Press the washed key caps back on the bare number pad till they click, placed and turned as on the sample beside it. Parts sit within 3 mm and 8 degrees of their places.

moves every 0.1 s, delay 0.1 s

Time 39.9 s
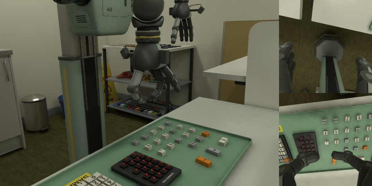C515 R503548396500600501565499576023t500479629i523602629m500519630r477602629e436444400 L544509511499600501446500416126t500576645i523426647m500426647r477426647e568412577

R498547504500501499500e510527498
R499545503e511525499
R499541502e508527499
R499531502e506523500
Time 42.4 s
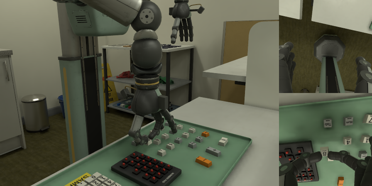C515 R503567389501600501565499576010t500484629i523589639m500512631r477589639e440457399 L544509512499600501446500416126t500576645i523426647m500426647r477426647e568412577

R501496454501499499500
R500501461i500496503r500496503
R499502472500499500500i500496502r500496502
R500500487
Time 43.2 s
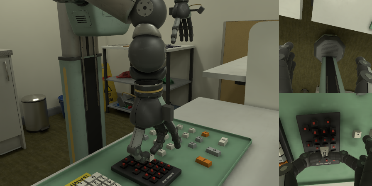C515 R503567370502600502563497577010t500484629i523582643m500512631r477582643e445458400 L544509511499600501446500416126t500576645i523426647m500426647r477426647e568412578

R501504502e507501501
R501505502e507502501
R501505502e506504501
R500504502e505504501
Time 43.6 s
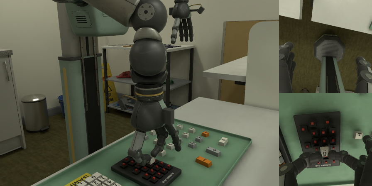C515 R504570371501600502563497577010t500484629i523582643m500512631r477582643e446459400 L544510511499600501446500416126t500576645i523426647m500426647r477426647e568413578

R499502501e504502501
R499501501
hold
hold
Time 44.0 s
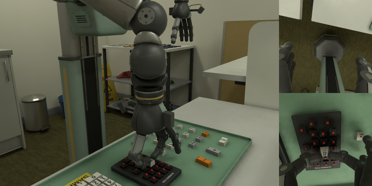C515 R504571371501600502563497577010t500484629i523582643m500512631r477582643e446459400 L544509511499600501446500416126t500576645i523426647m500426647r477426647e568412577

R499499501500500499500t500503499m500496498
R499498501501500499500t500501499m500499499
Rt500499500m500501500
R500497502
R500494502501500498500t500498500m500501500
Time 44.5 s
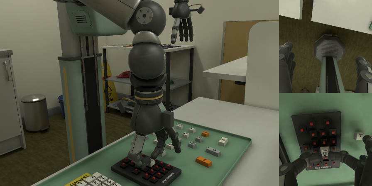C515 R503571371502600503563496577010t500484629i523582643m500512631r477582643e446459400 L544509511499600501446500416126t500576645i523426647m500426647r477426647e568412578

R500490502502500497500t500497500i500507496m500504500r500507496
R503492508i500513492m500505500r500513492
R507497513i500515490m500504500r500515490
R506501510i500513491r500513491
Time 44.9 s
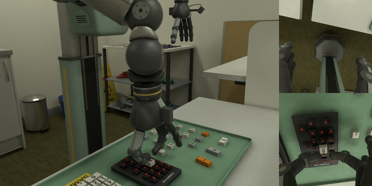C515 R504568372505600505563493577016t500482629i523588640m500515631r477588640e443458400 L544509511499600501446500416126t500576645i523426647m500426647r477426647e568412578

R502503505
R499505501i500505496r500505496
R499505501
R500505501
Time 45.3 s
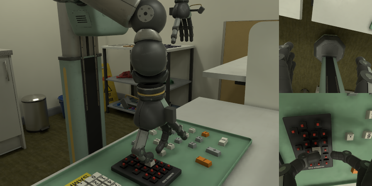C515 R506570374505600505563493577018t500482628i523601630m500517631r477601630e445460400 L544509511499600501446500416126t500576645i523426647m500426647r477426647e568412577

R500506502
Rt500499502
R500504502t500499503
hold
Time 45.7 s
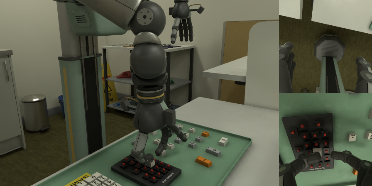C515 R506571374505600505563493577017t500482627i523602629m500517631r477602629e445460400 L544509512499600501446500416126t500576645i523426647m500426647r477426647e568412577

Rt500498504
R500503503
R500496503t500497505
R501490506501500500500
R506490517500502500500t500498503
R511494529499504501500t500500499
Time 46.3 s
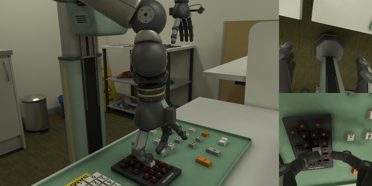C515 R506570375505600505563493577019t500480631i523602629m500517631r477602629e444459400 L544510511499600501446500416126t500576645i523426647m500426647r477426647e568412577

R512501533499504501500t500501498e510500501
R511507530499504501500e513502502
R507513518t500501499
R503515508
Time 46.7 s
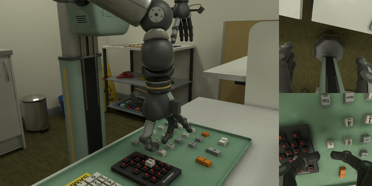C515 R511570387503600503568495573019t500481630i523602629m500517631r477602629e447459400 L544509512499600501446500416126t500576645i523426647m500426647r477426647e568412578

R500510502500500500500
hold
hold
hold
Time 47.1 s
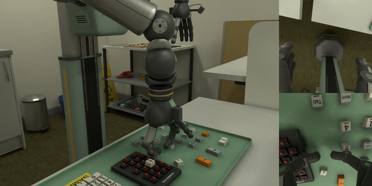C515 R512575388503600503568496573019t500481629i523602629m500517631r477602629e449461400 L544509511499600501446500416126t500576645i523426647m500426647r477426647e568412577

hold
R500494501
R500489501
R500484501
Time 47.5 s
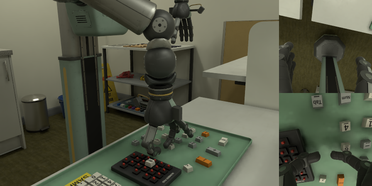C515 R512573388503600503568495573019t500481629i523602629m500517631r477602629e448460400 L544509511499600501446500416126t500576645i523426647m500426647r477426647e568412577

R499483501500499500500
R502489498500492500500
R505496494500486501500
R507499492499483501500
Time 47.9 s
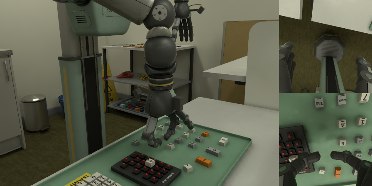C515 R512568388503600504565495576019t500481629i523602629m500517631r477602629e447458400 L544509511499600501446500416126t500576645i523426647m500426647r477426647e568412577

R508499492499482500500
R507499492500482500500
R506498493500482500500
R507498493500482500500
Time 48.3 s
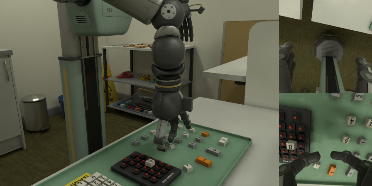C515 R516568383501600504540496592019t500481629i523602629m500517631r477602629e454458402 L544509511499600501446500416126t500576645i523426647m500426647r477426647e568412577

R507499492499482500500e515505504
R507499492499482500500
R506499492500482500500
R507499493500482500500e515506507
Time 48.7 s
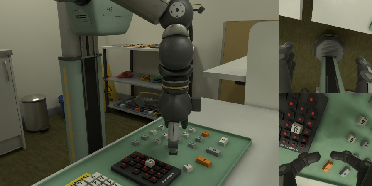C515 R519568379500600504513496599019t500481629i523602629m500517631r477602629e460458404 L544509511499600501446500416126t500576645i523426647m500426647r477426647e568412577

R507498493499482500500e515506506
R506499493500482500500e516507507
R506498492500482500500e517508507
R506499493500482500500
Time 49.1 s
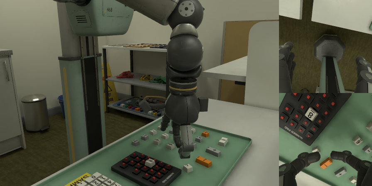C515 R522568375499600505486495599019t500481629i523602629m500517631r477602629e465461406 L544509511499600501446500416126t500576645i523426647m500426647r477426647e568412577

R507499492499482500500
R507499492499482500500e519509510
R506500494500483500500
R502507497500490500500
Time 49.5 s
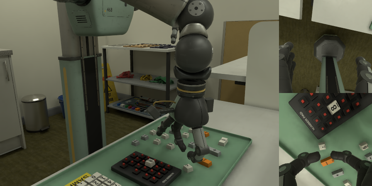C515 R525568372498600504462496593019t500481629i523602629m500517631r477602629e470463408 L544509511499600501446500416126t500576645i523426647m500426647r477426647e568412577

R501513500
R499514501
R499510501
R499504501
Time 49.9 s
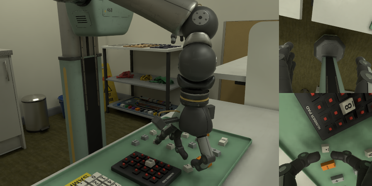C515 R526574371498600504454495589019t500481629i523602629m500517631r477602629e475468411 L544509511499600501446500416126t500576645i523426647m500426647r477426647e568412578

hold
hold
hold
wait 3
R498498502
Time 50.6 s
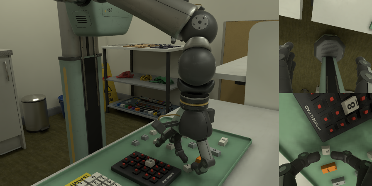C515 R526574371498600504455495589019t500481629i523602629m500517631r477602629e475468411 L544509511499600501446500416126t500576645i523426647m500426647r477426647e568412578

hold
hold
R499499501
Rt500502500m500498500
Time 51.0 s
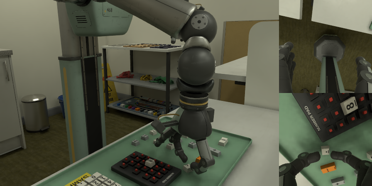C515 R526574371498600504455496589019t500481629i523602629m500517631r477602629e474468411 L544509511499600501446500416126t500576645i523426647m500426647r477426647e568412578

R498501502t500505500m500495500
R497503502m500495500
Rt500504500m500496500
Rt500501499m500497499
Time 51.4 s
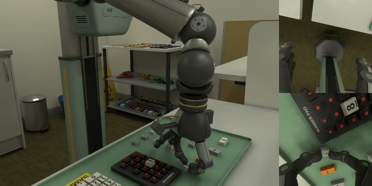C515 R525576371498600504455495589010t500485629i523602629m500513631r477602629e474468411 L544509511499600501446500416126t500576645i523426647m500426647r477426647e568412578

Rt500502498i500495505m500495497r500495505
R499499501i500494505r500494505
Rt500503498i500494505m500495497r500494505
Ri500494505m500495498r500494505
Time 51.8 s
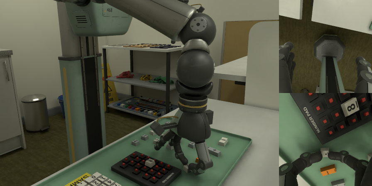C515 R525576371498600504455495589010t500485629i523597634m500512630r477598633e474468411 L544509511499600501446500416126t500576645i523426647m500426647r477426647e568412578

Ri500494505r500494505
Ri500493505r500494505
R499496502i500497502
R499492501
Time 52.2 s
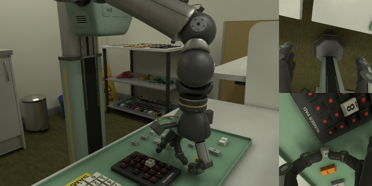C515 R525575371498600504455495589010t500485629i523590639m500512631r477595636e474468411 L544509512499600501446500416126t500576645i523426647m500426647r477426647e568412578

R499488501i500499501
R499485503500498500500
R501483508500495500500
R503483514500492501500i500501499
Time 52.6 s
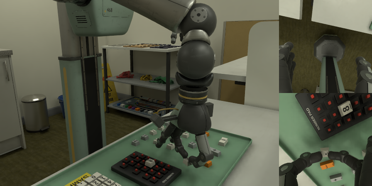C515 R525570371498600504453495588010t500485629i523590639m500512631r477592638e472465410 L544509511499600501446500416126t500576645i523426647m500426647r477426647e568412578

R505487521501487502500
R506493526502483502500e508497504
R506499527502482502500e509501505
R505504526502484502500e510504506
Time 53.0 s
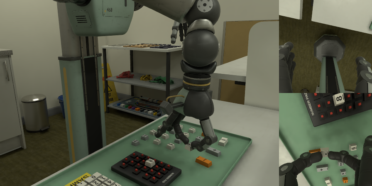C515 R528566380494600505436492576010t500485629i523587641m500512631r477592638e472461409 L544509512499600501446500416126t500576645i523426647m500426647r477426647e568412578

R504509521502487501500
R503512514502491500500
R501513507501495500500
R500513504
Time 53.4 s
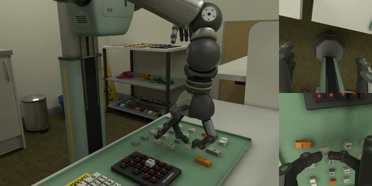C515 R530571388492599507423489563010t500485629i523587641m500512631r477592638e476463411 L544509512499600501446500416126t500576645i523426647m500426647r477426647e568412578

R500510502
R499506501
R499503501
hold
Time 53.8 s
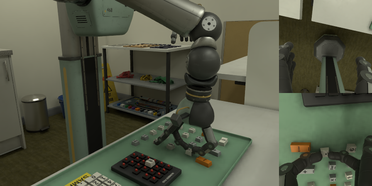C515 R530575388492599507423489563010t500485629i523587641m500512631r477592638e477465412 L544509511499600501446500416126t500576645i523426647m500426647r477426647e568412578

hold
hold
R499498501500500501500t500502499i500502499m500497499
Rt500499500i500501500m500499500
Rm500501500
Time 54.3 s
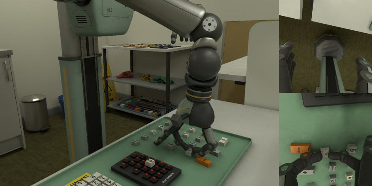C515 R530575388491599507423489563010t500485629i523588641m500512631r477592638e478466413 L544509511499600501446500416126t500576645i523426647m500426647r477426647e568412578

R499498501
R499495501t500497500i500505497m500504500r500503498
R499491502t500496500i500510493m500506500r500506495
R499488502i500507495m500505500
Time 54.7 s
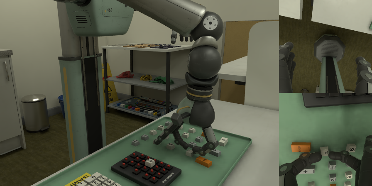C515 R530574388491599507423489563014t500483629i523589640m500514631r477593637e477465413 L544509511499600501446500416126t500576645i523426647m500426647r477426647e568412578

R499487501i500509493
R499491501i500508493m500501500r500504496
Ri500506495
Ri500504496
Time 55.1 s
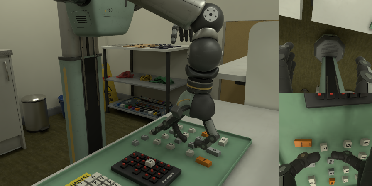C515 R530570388491599507423489563020t500480629i523599633m500518631r477594636e476463411 L544509512499600501446500416126t500576645i523426647m500426647r477426647e568412578

Rr500505496
Rt500499500i500504497m500501500
R499497501
R499495501r500504497
R499494501i500501499r500504497
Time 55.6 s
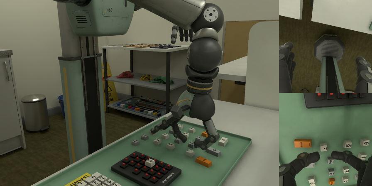C515 R530570388491599507423489563021t500480629i523601630m500519631r477597634e476462411 L544509511499600501446500416126t500576645i523426647m500426647r477426647e568412578

R499494501500501500500r500504497
R499496501500508500500r500504496
R499498501500515500500r500503497
R499499501499518501500
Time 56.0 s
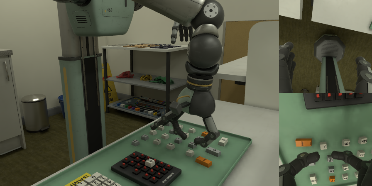C515 R530568388492599508429489569022t500480629i523602629m500519631r477601631e475462411 L544509512499600501446500416126t500576645i523426647m500426647r477426647e568412578

R499499501499519501500
R499499502499519500500
R499499501499519500500
R499498501499519500500
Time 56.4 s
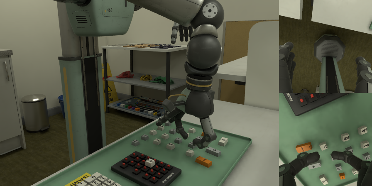C515 R530568388493599508448489585022t500480629i523602629m500519631r477602629e474463410 L544509511499600501446500416126t500576645i523426647m500426647r477426647e568412578

R499499501499518500500
R499499501499518500500
R499499502499518500500
R499499501499519500500
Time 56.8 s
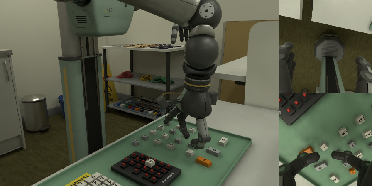C515 R530568388495600508478491597022t500480629i523602629m500519631r477603629e471465409 L544509511499600501446500416126t500576645i523426647m500426647r477426647e568412578

R499499501499519500500
R499499501499519500500
R499499501499518500500
R499498501499518500500
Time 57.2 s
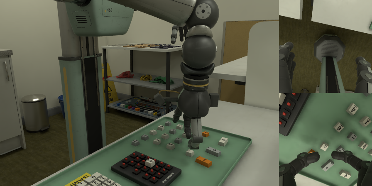C515 R530568388497600508506492600022t500480629i523602629m500519631r477603629e468467408 L544509511499600501446500416126t500576645i523426647m500426647r477426647e568412578

R499498502499518499500
R499499501499519499500
R499499501499519500500e499501500
R499499501499518500500
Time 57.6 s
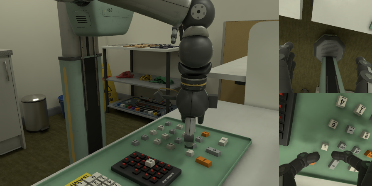C515 R530568388500600507534494594022t500480629i523602629m500519631r477603629e465468406 L544509511499600501446500416126t500576645i523426647m500426647r477426647e568412578

R499499501498518499500
R499499501498519499500
R500500502499517499500
R499506501499510500500
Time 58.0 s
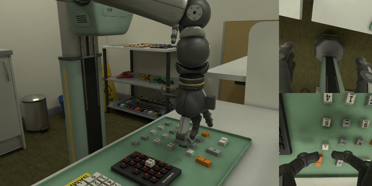C515 R530568388503600504559495581022t500480629i523602629m500519631r477603629e462469405 L544509511499600501446500416126t500576645i523426647m500426647r477426647e568412577

R499512501
R500513501
R500510501500500500500
hold
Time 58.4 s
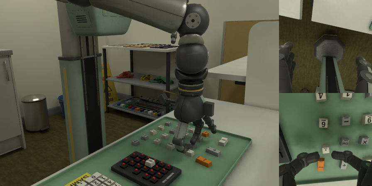C515 R530573388503600503563496577022t500480629i523602629m500519631r477603629e463471406 L544509511499600501446500416126t500576645i523426647m500426647r477426647e568412577

R499500502
hold
hold
R501501501t500502500m500498500
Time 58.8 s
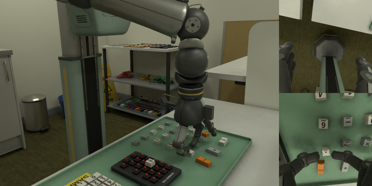C515 R530574388503600503563496577022t500480629i523602629m500519631r477603629e463472406 L544509511499600501446500416126t500576645i523426647m500426647r477426647e568412577

R502503501t500505500m500495500
R501503501500499500500m500495500
Rt500504500m500495500
Rt500503500m500496500
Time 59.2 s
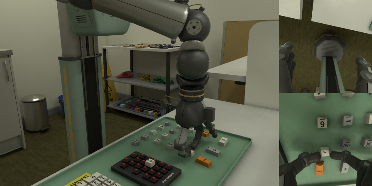C515 R530575388502600503563496578014t500483629i523602629m500515631r477603629e465473407 L544509511499600501446500416126t500576645i523426647m500426647r477426647e568412577

Rt500503500
Rt500500499m500498499
Rt500502498i500496504m500495497r500496504
Ri500494505m500494497r500494505
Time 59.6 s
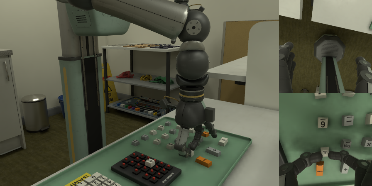C515 R530575388503600503563496578010t500485629i523602629m500512631r477602629e465473407 L544509511499600501446500416126t500576645i523426647m500426647r477426647e568412577

R499497501i500494505r500494505
R499491501i500494505r500494505
R497483500i500494505r500494505
R486480497t500503498i500494505r500493505
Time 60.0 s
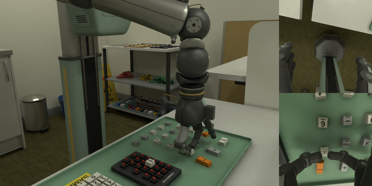C515 R530572387503600503563496578010t500484629i523595636m500511630r477595636e463471406 L544509511499600501446500416126t500576645i523426647m500426647r477426647e568412577

R473480494i500497502r500496503
R460487490500501500500
R454495488i500499500r500499501
R451499486i500498501r500499500e459493491
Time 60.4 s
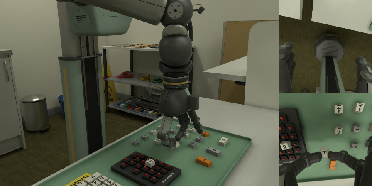C515 R517567384503600503563496577010t500484629i523591638m500511631r477591638e452468402 L544509512499600501446500416126t500576645i523426647m500426647r477426647e568412577

R453499487500500500500i500496502e460494494
R455499489i500495503r500501499e463497496
R459500490
R468500492i500495502
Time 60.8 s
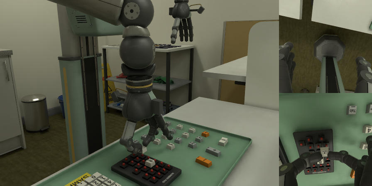C515 R497567379503600503563496577010t500484629i523587641m500511631r477587641e433466399 L544509511499600501446500416126t500576645i523426647m500426647r477426647e568412578

R476502494
R488501497
R496500500
hold
